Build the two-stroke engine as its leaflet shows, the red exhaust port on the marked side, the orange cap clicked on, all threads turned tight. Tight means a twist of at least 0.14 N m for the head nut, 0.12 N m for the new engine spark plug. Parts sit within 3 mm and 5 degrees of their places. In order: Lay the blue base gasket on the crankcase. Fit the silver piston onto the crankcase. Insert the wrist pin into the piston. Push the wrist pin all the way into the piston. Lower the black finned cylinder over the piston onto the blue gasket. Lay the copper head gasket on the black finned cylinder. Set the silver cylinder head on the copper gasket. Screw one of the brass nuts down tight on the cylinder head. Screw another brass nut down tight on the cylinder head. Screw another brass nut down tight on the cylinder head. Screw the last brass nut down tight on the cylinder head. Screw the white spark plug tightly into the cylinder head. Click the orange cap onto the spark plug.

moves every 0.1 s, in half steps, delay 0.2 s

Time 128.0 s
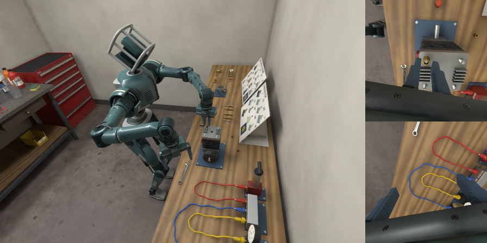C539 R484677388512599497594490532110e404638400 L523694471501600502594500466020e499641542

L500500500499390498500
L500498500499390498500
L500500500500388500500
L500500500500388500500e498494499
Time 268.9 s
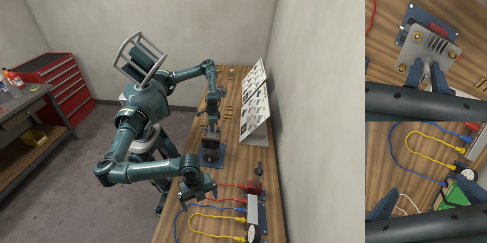C539 R505677340512599497594490532110e426637352 L530696461501600501521499598020e533631535

L501498502502606501500
L501498502500606500500
L501498502500606500500e502510499
L501498502502606499500
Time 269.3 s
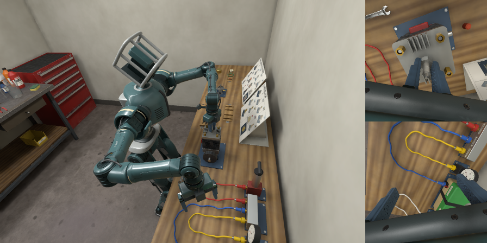C539 R505677340512599497594490532110e426637352 L530696460501600500585499552020e534634535

L501498502502608499500e501508498
L501498502502608499500
L501498502502606499500e501506498
L501498502500606500500
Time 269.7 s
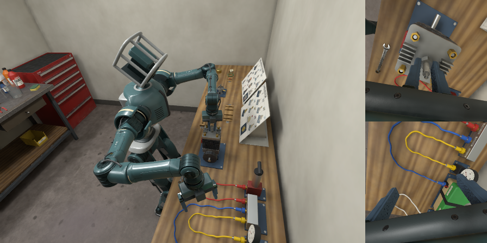C539 R505677340512599497594490532110e426637352 L530696460501600501599500484020e534636535

L501498502500606500500
L502498501502608499500e500502500
L502498501502606499500
L502498501502606499500
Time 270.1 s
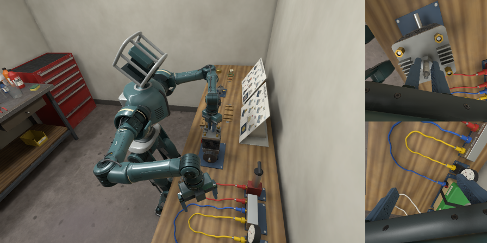C539 R505677340512599497594490532110e426637352 L530696460500600500557500418020e534638536

L502498501500608500500
L502498501500606500500e500500500
L502498501500608500500
L502498501500608500500
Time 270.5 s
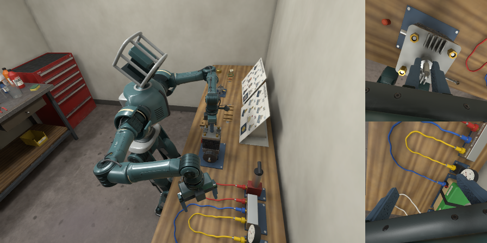C539 R505677340512599497594490532110e426637352 L530696461500600501481501402020e535640535

L502498501502606499500
L502498499500606500500e500500500
L502498499500600500500
L502498499500562500500
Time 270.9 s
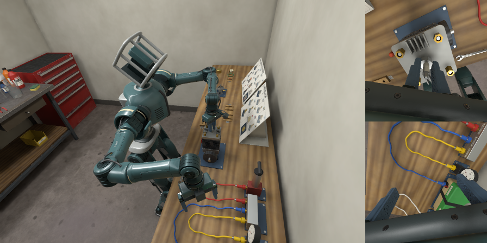C539 R505677340512599497594490532110e426637352 L530696461501600501416501446020e535642535

L502498499500522500500
hold
hold
L502498499499500498510
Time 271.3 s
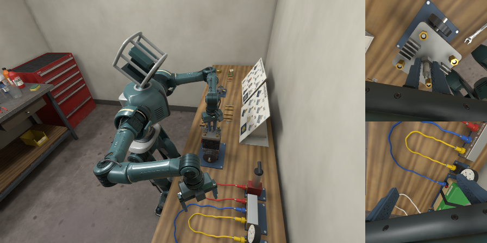C539 R505677340512599497594490532110e426637352 L530696461501600501402501481020e535642535

hold
L500498500
hold
L498496501
L498490501
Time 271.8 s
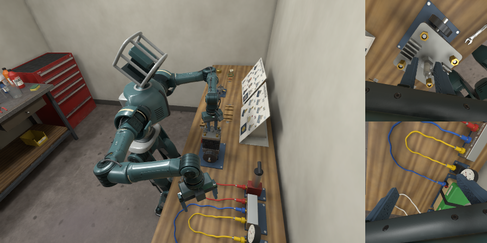C539 R505677340512599497594490532110e426637352 L530695461501600500402501481030e535642536

L500488500500474500500
L500494500500430500500
L499498498500400500500e499492496
L500500500500390500500
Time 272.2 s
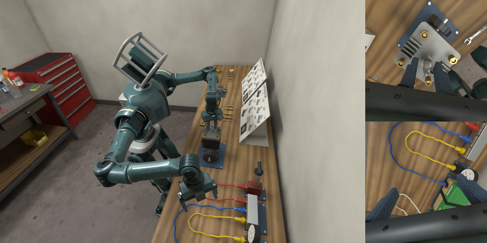C539 R505677340512599497594490532110e426637352 L530694461501600501404501474030e535641536

L500500500500388500500e499488502
L500500500500388500500
L500500500499388498500
L500500500499388498500e498488501
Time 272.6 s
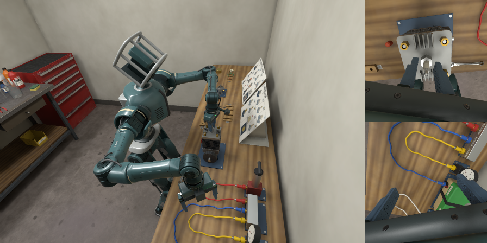C539 R505677340512599497594490532110e426637352 L530694461501600501451501413030e535639535

L500500500498388501500
L500500500498390501500
L500500500500390500500e498488501
L500500500500388500500
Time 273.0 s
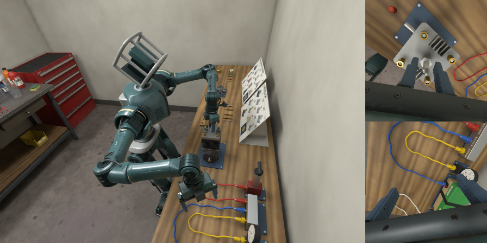C539 R505677340512599497594490532110e426637352 L530693461501600501532500405030e534637535

L500500500500390500500
L500500500500390500500e497486497
L500500500500388500500
L500498500500388500500
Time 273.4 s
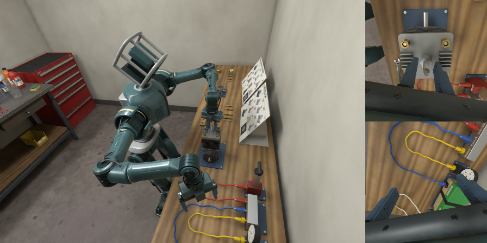C539 R505677340512599497594490532110e426637352 L530694461501600501591500460030e534635536

L500500500500388500500e496482499
L500500500499388498500
L500500500499388498500
L500500500500390500500
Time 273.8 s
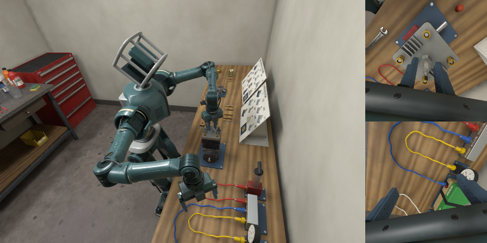C539 R505677340512599497594490532110e426637352 L530694461500600501591499541030e533632535

L500504500498414501500e498490499
L500512500498458501500
L500514500
L500508500500500500500
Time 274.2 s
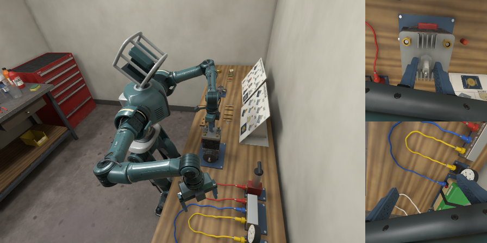C539 R505677340512599497594490532110e426637352 L530694461501600501534499594030e533629535

hold
hold
L500500500500500500495
hold
